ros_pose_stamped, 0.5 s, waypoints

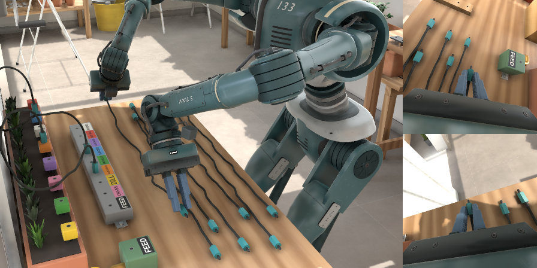R 490 -332 51, 3 -65 -76, -99 5 -9, 14. L 471 287 53, -1 63 -78, 99 9 7, 14. Base. Camera 767 1131 688, -33 -82 -46, -93 37 0
right_pose: {position: {x: 0.4896, y: -0.3316, z: 0.0513}, orientation: {x: 0.634, y: -0.690, z: 0.268, w: 0.222}}
right_gripper: {position: 0.0136}
left_pose: {position: {x: 0.4713, y: 0.2867, z: 0.0533}, orientation: {x: -0.627, y: -0.704, z: -0.248, w: 0.225}}
left_gripper: {position: 0.0136}
base: {forward: 0.0000, left: 0.0000, turn_left: 0.000}

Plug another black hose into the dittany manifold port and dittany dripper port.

right_pose: {position: {x: 0.5532, y: -0.3209, z: 0.1800}, orientation: {x: 0.478, y: -0.854, z: 0.205, w: 0.031}}
right_gripper: {position: 0.0000}
left_pose: {position: {x: 0.5149, y: 0.2274, z: 0.1931}, orientation: {x: -0.524, y: -0.840, z: -0.140, w: 0.014}}
left_gripper: {position: 0.0000}
base: {forward: -0.0001, left: 0.0000, turn_left: 0.000}
